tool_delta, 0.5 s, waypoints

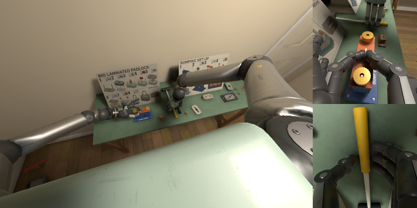R 137 730 398, -1 100 4, -97 0 -25, 27, tips 0 -23 145, 23 21 147, 0 22 146, -23 21 146. L -117 645 342, 87 37 32, 33 4 -94, 0, tips 0 8 144, 23 -78 145, 0 -5 145, -23 -77 145. Base. Head -16 58. Camera 1599, 0 85 52, 100 0 0

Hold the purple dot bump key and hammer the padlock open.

R500499501499500500491t500505500i500496500m500497500r500495500 L500500500t500481489i500500500m500530480r500500500 B500500500 E501500
